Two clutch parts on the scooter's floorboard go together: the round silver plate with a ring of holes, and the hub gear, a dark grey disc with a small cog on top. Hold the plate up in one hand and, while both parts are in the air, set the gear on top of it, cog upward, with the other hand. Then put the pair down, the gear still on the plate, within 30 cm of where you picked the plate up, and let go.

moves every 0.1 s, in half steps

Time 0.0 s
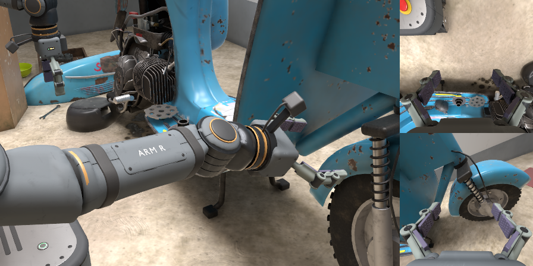C526 R546586414582531548538534414106e439549336 L398605537500600500449500586106e320530547

R498498499 L498498499
R498502499 L500504500e499506497
R498516499e500518500 L500518500e500520500
R498534499e500538500 L500536500e500538500
R500552500e497556505 L498552499e497568489
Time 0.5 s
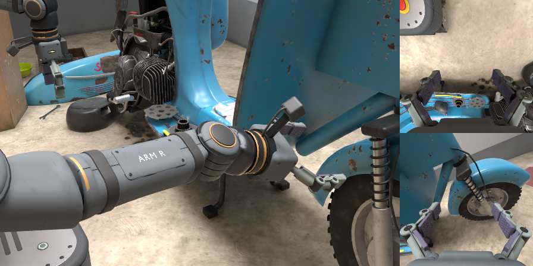C526 R546588414582531548538534414106e439551336 L398607537500600500449500586106e320533546

R500560500e493566508 L500560500e490594476
R500560500e493566508 L500560500e491596475
R498554499e496558503 L500554500e496574486
R498542499e505544496 L498542499e504530514
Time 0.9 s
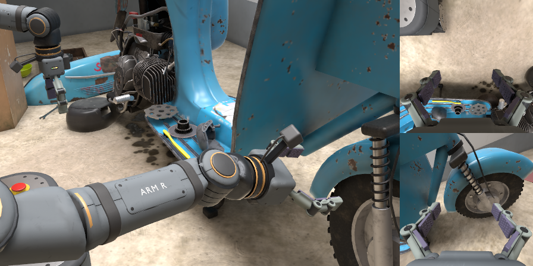C526 R546600414582531549538534414106e438563337 L398620537500600500449500586106e319548543

R498524499e507524490 L498526499e510490528
hold
hold
hold
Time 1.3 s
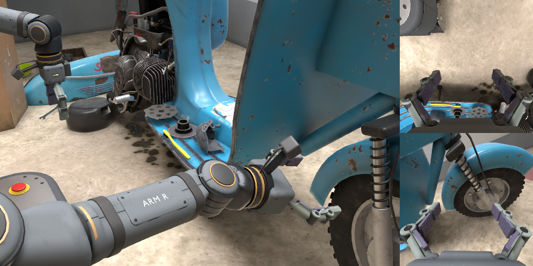C526 R546603414582531548538534414106e439566336 L398623537500600500449500586106e320547547

hold
L500498500
R498498499500500500460 L500498500500500500460
R497502496501502503460 L504500505501504498460
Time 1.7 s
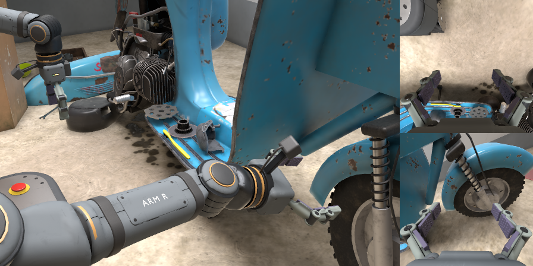C526 R546603414582531548538534414106e439566336 L398623537500600500449500586106e320548546

R496508491502508505460 L509506509501508494460
R490520481505516516500 L522514519506518485460
R484532471509526525460 L538522527508530477460
R475544462515538535460 L552530538513542468460
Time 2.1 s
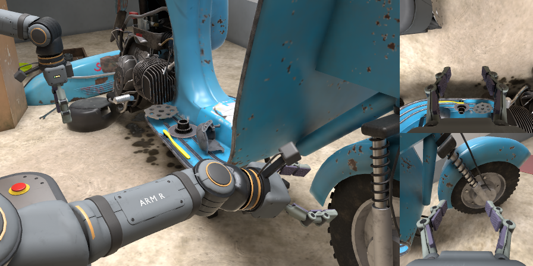C526 R545607412583537542528539412077e439565335 L402625540507600502458501591062e319549546

R467550460518546542460 L563534548518550462460
R460550465524548545500 L564536553526552460467
R454546475528548545500 L566534554531554460500
R453540486533548543500 L563530552535552460500
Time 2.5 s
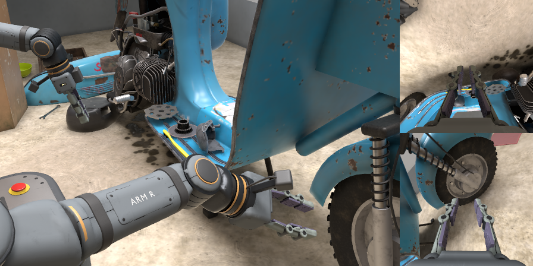C526 R540615406581552527495552415037e437566335 L412631547528596508484497599014e317558539

R451534498538546543500 L561526551538550459500
R452530508539546542500 L556524551543544458500
R454528514539544542500 L553520549548540458500
R455524521542544541500 L549516547553536461500
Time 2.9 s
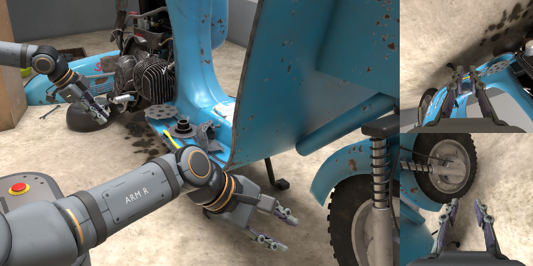C526 R530622406570569518453564439037e435570337 L424636558557580518513470595014e315568530

R457522525542544541500 L548512546557532463500
R459520530542544541500 L544510544560526464500
R463518535542544541500 L540506544564518466500
R467516539542544541500 L534504541567512468500
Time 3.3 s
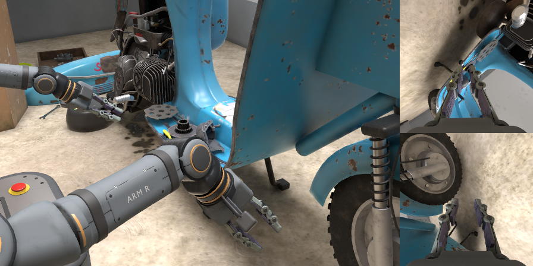C526 R523626410558579520428561468037e434575341 L431638565575560528518440578014e318579518

R468514542541544543500 L533502540570504472500
R469514545540544544500 L530500537568498475500
R470512547540542544500 L526498532565492481500
R473512549538542543500 L523498529562488486500
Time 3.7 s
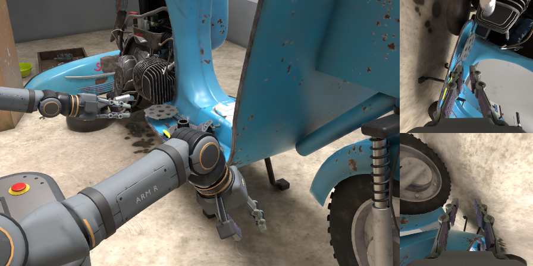C526 R517629419540587528408539509037e435581348 L437639573584528547507409542014e326589507

R475510550537542545500 L520498527559482491500
R474510552535542549500 L516498520553482495500
R473508554534542550500 L513496514542482498500
R473506549529538548500 L509498509532486499500
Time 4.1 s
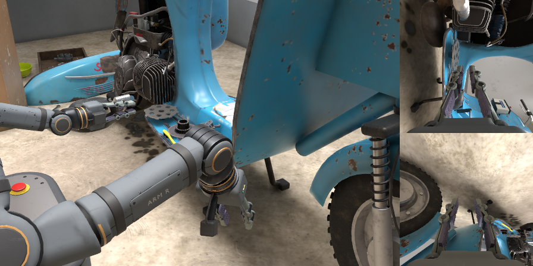C526 R513631427525589538407511536037e436586356 L440639577580508560500401512014e338595501

R478504545525534541500 L506496506521490500500
R481502535519524533500 L503498504512494499500
R487502525513516523500
R493498512507508513500
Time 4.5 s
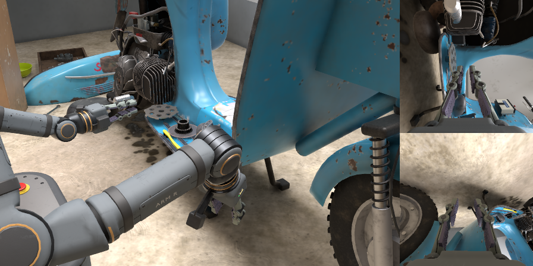C526 R509632435510587548418480554037e437589361 L441638578576500565500400500014e342597500

hold
hold
hold
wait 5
L498496499
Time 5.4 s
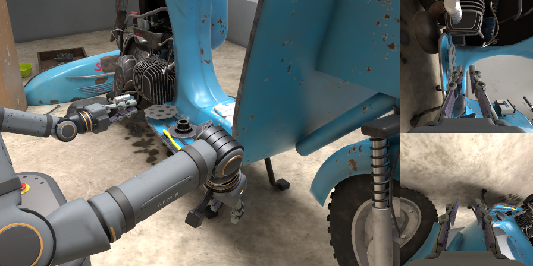C526 R509632436509587549419478555037e437589361 L441638578576500565500400500014e342597500

R498498499
hold
hold
hold
L502506501
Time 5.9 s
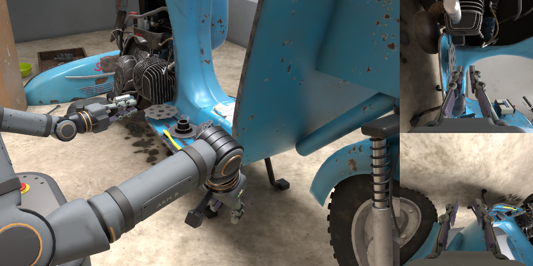C526 R508632436509587549419478555037e437589361 L441638578576500565500400500014e341597500

L506518501
L514536503
L520550504
L526550507
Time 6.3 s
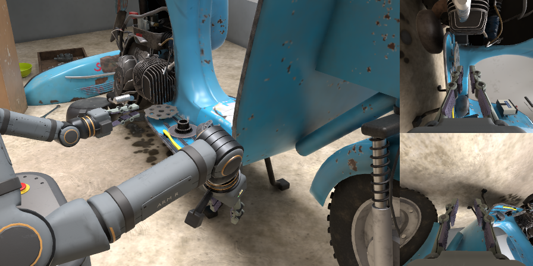C526 R508632436509587549419478555037e437589361 L443642578576499565500400500014e347598500

L530542512499500502500
L532524517
L531510522
L528502524
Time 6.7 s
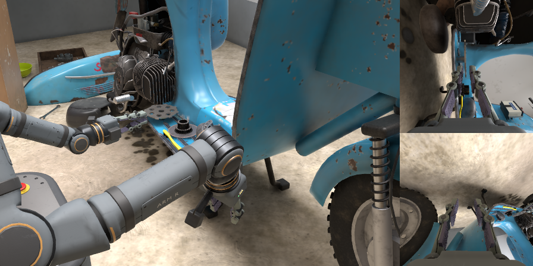C526 R508632436509587549419478555037e437589361 L449649581576500565500400500014e357598503

L526500523
L520498518
L514498512
hold
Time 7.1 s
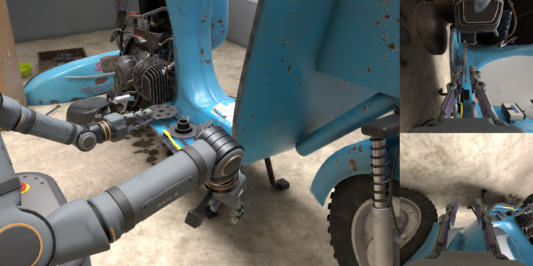C526 R508632436509587549419478555037e437589361 L453649584576500565500400500014e363597506

hold
hold
L500496500500500500486
hold
hold
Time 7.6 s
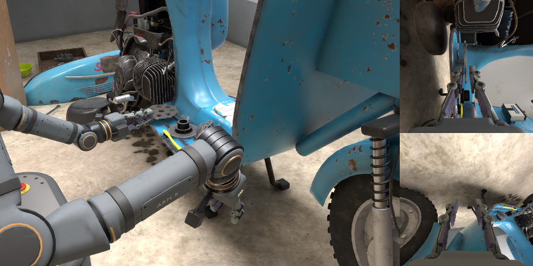C526 R508632436509587549419478555037e437589361 L453650585576500565500400500009e363597507

hold
hold
hold
R499498502502502501500
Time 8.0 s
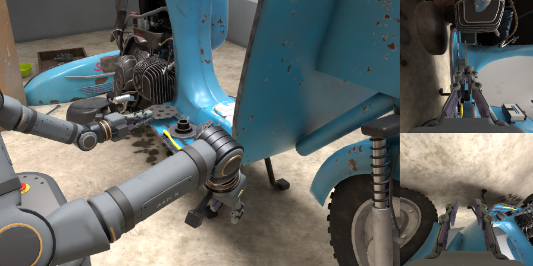C526 R508632436509587549419478555037e437589361 L453650585576501565500400500003e363597507

R495498504503504504500 L500494500
R493500510506508510500 L500490500
R485502519508514523500 L497482501
R478504531513522534500 L496470498
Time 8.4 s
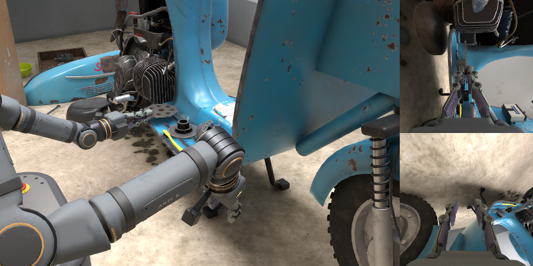C526 R507632438506586551423471557037e437589362 L453649585576501565501400501003e362597506

R470506543516528545500 L492458489501504498500
R466506550519532553500 L491444475502508496500
R462506552519534561500 L485434453503516495500
R461504554518534562500 L483428434503524495500
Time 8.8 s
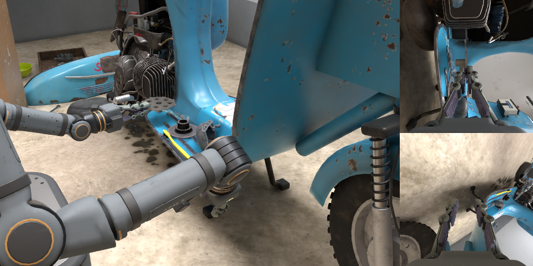C526 R502634446490579560449444565037e438592370 L452640581579501562501400501003e352598503

R461504556516532563500 L482430415503532495500
R461502556514532562500 L485436401502536496500
R461502554513530564500 L487448390504538497500
R461502554510528565500 L490460385501538498500
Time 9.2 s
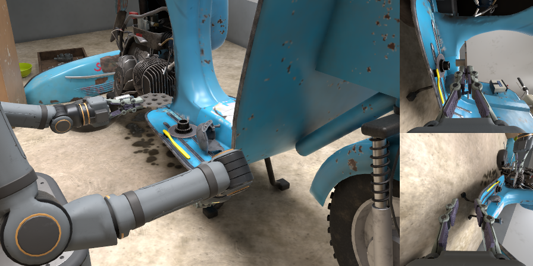C526 R494635457473564572494424565037e437594377 L448628561591500542500400500003e336595499

R461502554509526567500 L490476383501538498500
R461502554507526567500 L491486382501538498500
R461500554507524567500 L492498380502538496500
R461500554506524569500 L495504379502538496500
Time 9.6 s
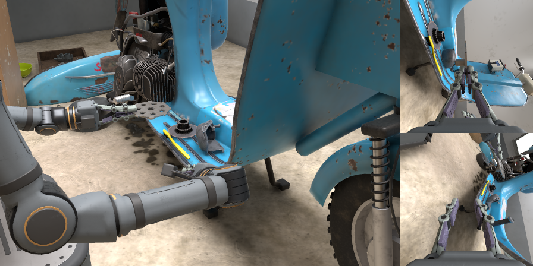C526 R488635466462548579532427560037e437596385 L447626543597500523500400500003e328593493

R463498555504522568500 L499514381500538496500
R464500553503520570500 L499522384500538496500
R464498553502518567500 L500528395499536497500
R464498553501516569500 L499528409499532497500
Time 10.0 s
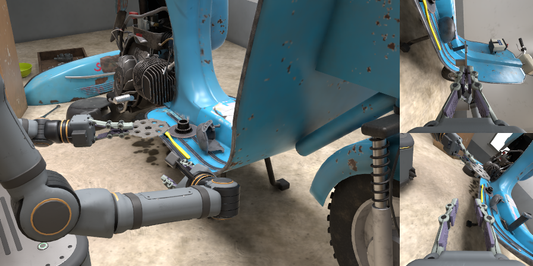C526 R481636476456528585567447552037e436597393 L447630523600498502498400500003e328593485

R464496553501516569500 L501522435500524500500
R464496553501514569500 L501518457500516500500
R467494548500512564500 L501508478
R473494542499508556500
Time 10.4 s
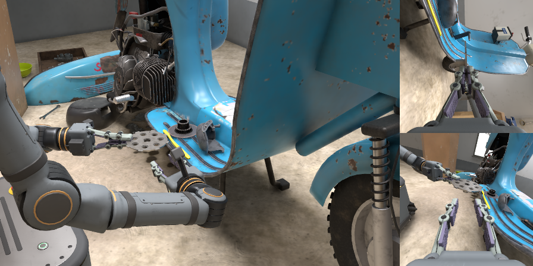C526 R474635487456507590588485545037e435597400 L447633513599498490498400500003e330594483

R479496530499506540500
R487498520499504527500 L500498500499500497500
hold
hold
